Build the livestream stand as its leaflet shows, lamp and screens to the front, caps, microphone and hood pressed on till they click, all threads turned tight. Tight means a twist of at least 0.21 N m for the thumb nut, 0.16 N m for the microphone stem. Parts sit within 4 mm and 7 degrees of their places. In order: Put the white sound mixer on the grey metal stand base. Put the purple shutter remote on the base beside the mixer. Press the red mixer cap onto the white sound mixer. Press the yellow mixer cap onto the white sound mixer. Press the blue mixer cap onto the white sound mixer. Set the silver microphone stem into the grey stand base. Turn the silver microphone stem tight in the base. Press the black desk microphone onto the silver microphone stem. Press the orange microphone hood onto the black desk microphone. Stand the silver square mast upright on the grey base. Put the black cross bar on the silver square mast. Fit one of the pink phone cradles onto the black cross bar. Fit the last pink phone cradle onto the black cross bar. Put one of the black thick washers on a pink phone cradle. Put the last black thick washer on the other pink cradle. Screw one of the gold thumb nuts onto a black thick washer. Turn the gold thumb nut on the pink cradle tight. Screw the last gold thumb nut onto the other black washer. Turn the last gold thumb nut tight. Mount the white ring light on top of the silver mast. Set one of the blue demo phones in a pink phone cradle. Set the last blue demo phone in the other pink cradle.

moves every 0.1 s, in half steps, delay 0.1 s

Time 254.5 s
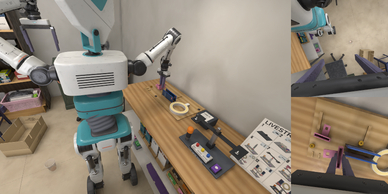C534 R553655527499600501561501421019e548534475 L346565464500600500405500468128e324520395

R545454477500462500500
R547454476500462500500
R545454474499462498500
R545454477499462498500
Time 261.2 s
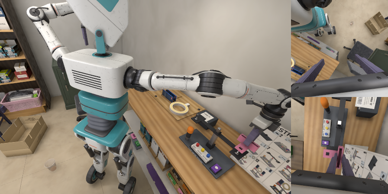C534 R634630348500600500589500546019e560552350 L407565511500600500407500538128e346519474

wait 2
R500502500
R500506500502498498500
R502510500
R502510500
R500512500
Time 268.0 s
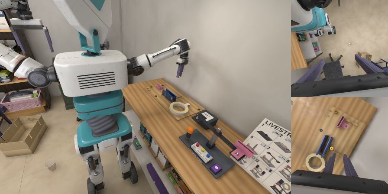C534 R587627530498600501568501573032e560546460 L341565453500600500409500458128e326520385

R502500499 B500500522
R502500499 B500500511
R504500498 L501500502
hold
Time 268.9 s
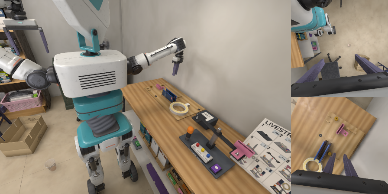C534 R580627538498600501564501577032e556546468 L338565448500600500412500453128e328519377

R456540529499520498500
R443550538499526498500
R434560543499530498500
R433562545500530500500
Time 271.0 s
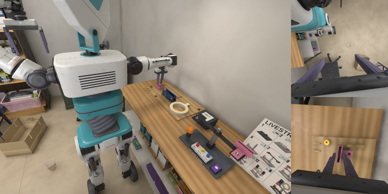C534 R550665558499600500592500538032e554576486 L338565448500600500412500453128e328519377

R500538500
R500534500
R500526500
R500520500
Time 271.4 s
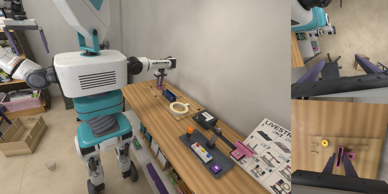C534 R550673558499600500592501538032e553582486 L338565448500600500412500453128e328519377

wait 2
R500500500500500500478
hold
R500500500
hold
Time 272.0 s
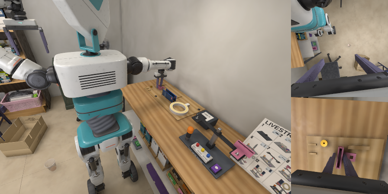C534 R550675558499600500592501538032e553584486 L338565448500600500412500453128e328519377

hold
hold
hold
hold
R500480500
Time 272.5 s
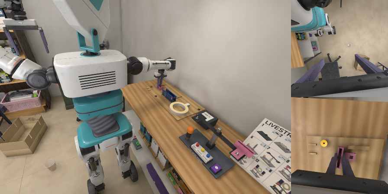C534 R550675558499600500592501538019e553584486 L338565448500600500412500453128e328519377

R501456497500504500500
R503434489500516500500
R506424481500526500500
R506430477498532501500
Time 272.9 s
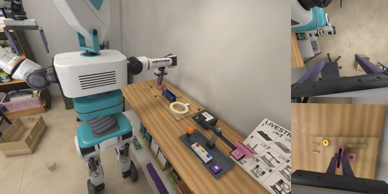C534 R550666557500600501594500533019e554575485 L338565448500600500412500453128e328519377

R507442474499536503500
R508450476499536503500
R508452476498536501500
R507452474498538501500
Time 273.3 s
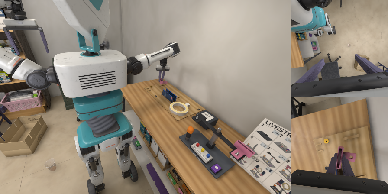C534 R552653552499600501600501507019e553555482 L338565448500600500412500453128e328519377

R507452474500538500500
R508452476500536500500
R508452476498536501500
R509452473498536501500
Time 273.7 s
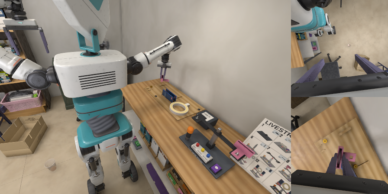C534 R553642546499600501598501478019e551543477 L338565448500600500412500453128e328519377

R509454473498536501500
R508452476499536503500e494470471
R508452476499536503500
R508456476498536501500
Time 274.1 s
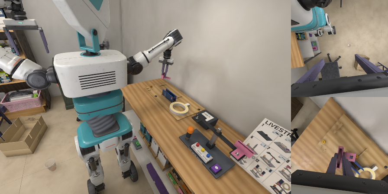C534 R555631540498600501587502451019e550535471 L338565448500600500412500453128e328519377

R507460478498532501500
R505468484498524501500
R503480489500516500500
R502490495
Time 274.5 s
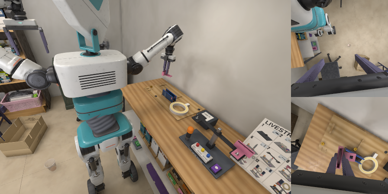C534 R557622536497600501573503432019e547529465 L338565448500600500412500453128e328519377

hold
hold
hold
B500500497
B500500489
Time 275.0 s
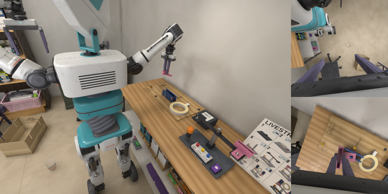C534 R557621535497600501571503430019e547528464 L338565448500600500412500453128e328519377

B500500477
L501500502 B500500464
R502500499 B500500453
B500500445
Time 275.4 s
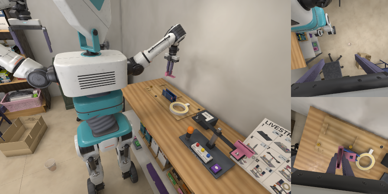C534 R565621527498600501566503425019e550528457 L341565455500600500409500459128e326519385

R502500499 B500500437
L501500502 B500500431
R502500499 B500500428
B500500426
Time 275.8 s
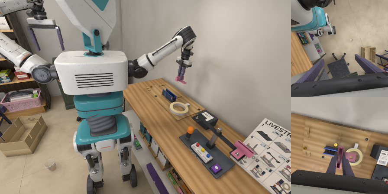C534 R586621500498600502551503414019e558528435 L353565473500600500403500478128e324519407

R500500497497502500500 B500500426
B500500428
B500500433
R499500502 B500500439
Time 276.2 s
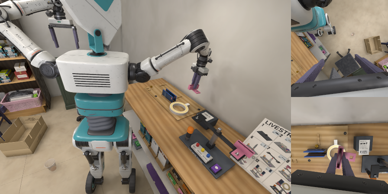C534 R604621464498600502529502404019e562528408 L370565492500600500400500500128e328519434

B500500447
L498500499 B500500457
R499500502 B500500468
L498500499 B500500480
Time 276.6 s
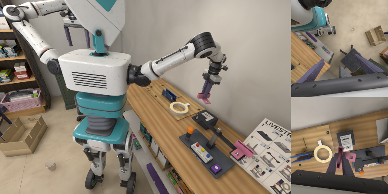C534 R612621436498600502512502401019e560528387 L386565502500600500401500517128e334519452

B500500492
R498498504500498500500 L498500499
hold
R500500500
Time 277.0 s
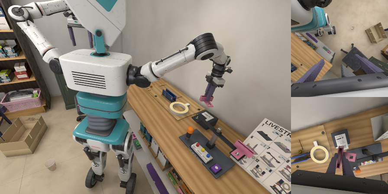C534 R612621430498600502509502400019e560528383 L389565504500600500402500521128e335519456

hold
hold
hold
R498500495500506500500
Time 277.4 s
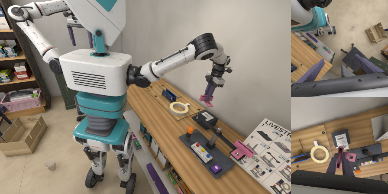C534 R612621430498600502510502400019e560528383 L389565504500600500402500521128e335519456

R496500490500516500500
R494498484500524500500
R492500479499530502500
R490500476499534502500
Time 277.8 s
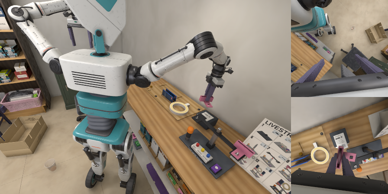C534 R611621428499600502498502400019e558526383 L389565504500600500402500521128e335519456

R490500476500536500500
R490498476500536500500
R490500476499536502500
R491500475499536502500
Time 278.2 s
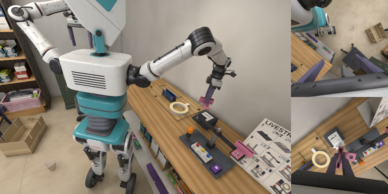C534 R609621423499600503471502404019e554523382 L389565504500600500402500521128e335519456

R490500476499536502500
R490498476501536503500
R489500474499536502500
R490500476499536502500
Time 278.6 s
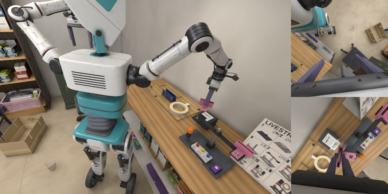C534 R607621418498600503446502416019e551520381 L389565504500600500402500521128e335519456

R490500476499534502500
R491502475499536502500
R490504476499536502500
R490512478500534500500
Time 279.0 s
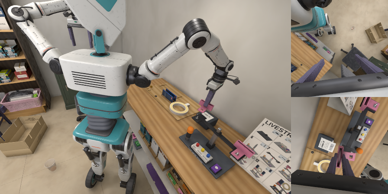C534 R605621412498600504424501435019e548517382 L389565504500600500402500521128e335519456

R492522479500530500500
R495530487499518502500
R498534495499508502500
R498522499500502500500
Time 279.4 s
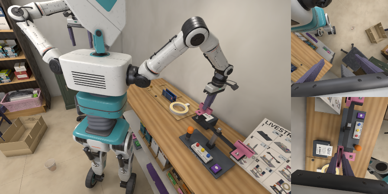C534 R603626408498600504412500452019e547516382 L389565504500600500402500521128e335519456

R500506500
hold
hold
hold
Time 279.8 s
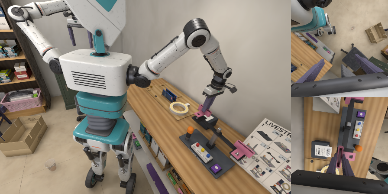C534 R603629408498600504412500453019e548517383 L389565504500600500402500521128e335519456

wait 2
R500502500
R501506498502500501500
R502510496504502502500
R501510498
R500510500
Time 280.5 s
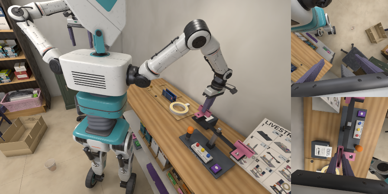C534 R604630408497600506411500454019e549518382 L389565504500600500402500521128e335519456

R500512500
R500512500
R500510500
R498510499
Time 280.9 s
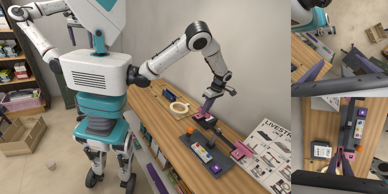C534 R604632408497600506411500454019e550519382 L389565504500600500402500521128e335519456

R498510499
R499510502
R499512502
R500512500
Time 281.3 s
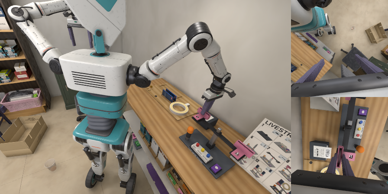C534 R603635408497600506411500454019e551520382 L389565504500600500402500521128e335519456

R500510500
R499508502498500499500
R499508502494500498500
R499510502494500498500
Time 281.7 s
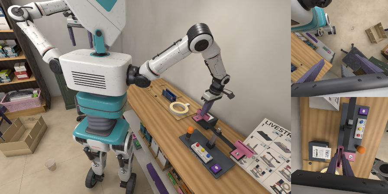C534 R603637408497600505411500454019e553520383 L389565504500600500402500521128e335519456

R499510502494500498500
R499510502493500497500
R499510502493500495500
R499508502493500495500
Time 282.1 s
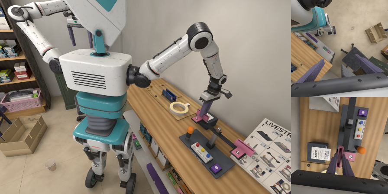C534 R603639408500600500411500454019e554520387 L389565504500600500402500521128e335519456

R499506502494498498500
R499506502
R500504500500500500500
hold
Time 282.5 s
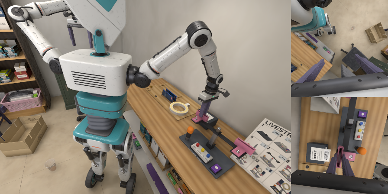C534 R603641409502600496412500453019e554519391 L389565504500600500402500521128e335519456

hold
R500502500500500500510
hold
hold
hold
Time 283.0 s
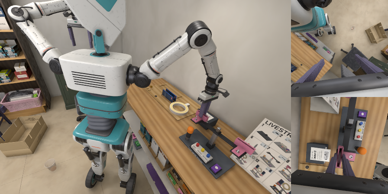C534 R603641409502600496411500454029e554519392 L389565504500600500402500521128e335519456

hold
hold
hold
Re502506481
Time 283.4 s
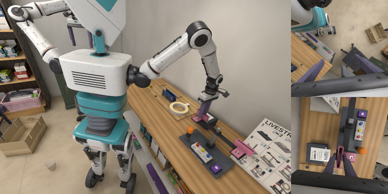C534 R603641409502600496411500454029e554519391 L389565504500600500402500521128e335519456

Re502514460
Re503520451
Re504524450
Re502528449
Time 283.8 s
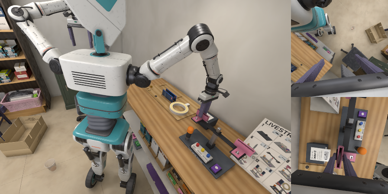C534 R603641409502600496411500453029e554522384 L389565504500600500402500521128e335519456

Re503532451
Re503534453
Re503538453
Re504542454
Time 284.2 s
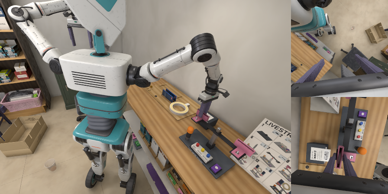C534 R603641409502600496411500454029e555528373 L389565504500600500402500521128e335519456

Re504544456
Re503542462
hold
hold
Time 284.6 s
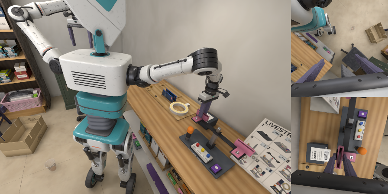C534 R603641408502600496411500454029e556538363 L389565504500600500402500521128e335519456

hold
hold
hold
R500480500
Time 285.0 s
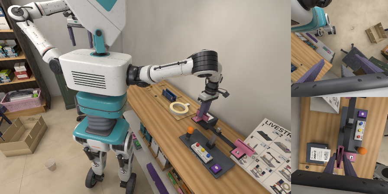C534 R603641408502600496411500454029e556538363 L389565504500600500402500521128e335519456

R501460503e488494493
R508444517500498500500e494496498
R516442533500496500503
R526478557500494500500
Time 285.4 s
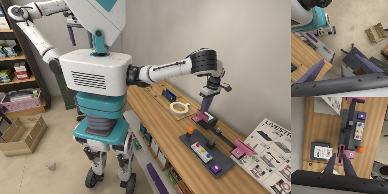C534 R604631411502600496412500453029e554537362 L389565504500600500402500521128e335520456

R537520577501490503500
R542540585501488503500
R541544587502490501505
R537542586503490499500
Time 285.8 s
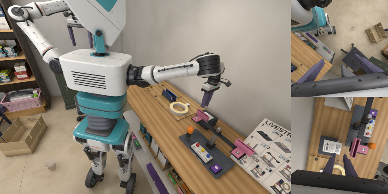C534 R612635428501600497416499446034e565543373 L389565504500600500402500521128e335519456

R540542584503490499500e547580557
R542542585503488499500
R541542587503488499503
R542542585503490499500
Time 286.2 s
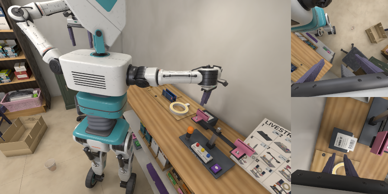C534 R621644447500600498421499439037e576561386 L389565504500600500402500521128e335520456

R541544583501490498500
R540550580501490498500e495600609
R535556576501490498500
R527562559502492496500
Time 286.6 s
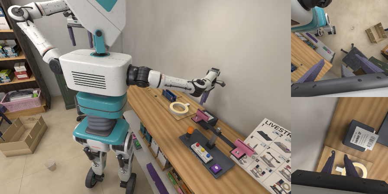C534 R629655465499600500425499434037e578588408 L389565504500600500402500521128e335520456

R518570538
R513558516
R508540506
R504520500
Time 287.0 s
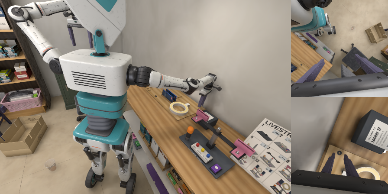C534 R632669472499600500427499432037e575595424 L389565504500600500402500521128e335520456

R502504501501498498500
R503498499
hold
hold
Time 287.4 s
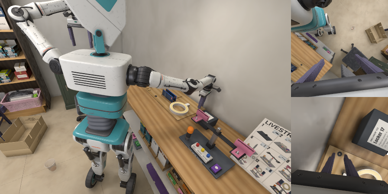C534 R632670471500600500428500431037e574596424 L389565504500600500402500521128e335519456

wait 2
R500510500
R499522502
R497528501
R497530501500502500500
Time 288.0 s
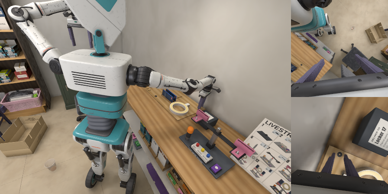C534 R632673472500600500427500431037e574596425 L389565504500600500402500521128e335519456

R500526500
R502518501500500500500
R500508500
hold
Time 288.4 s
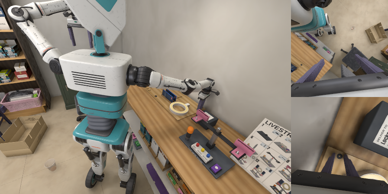C534 R632678472500600500427500432037e573598428 L389565504500600500402500521128e335519456

hold
R500500500500500500477
hold
hold
hold
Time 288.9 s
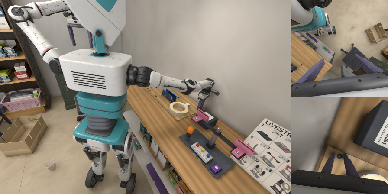C534 R632678472500600500427500432037e573598427 L389565504500600500402500521128e335519456

hold
hold
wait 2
R500480500
R500456500
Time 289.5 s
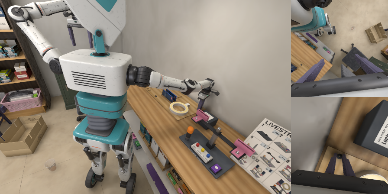C534 R632678472500600500427500432023e573598427 L389565504500600500402500521128e335519456

R499432497
R501412494
R499402487
R497400477499498502500
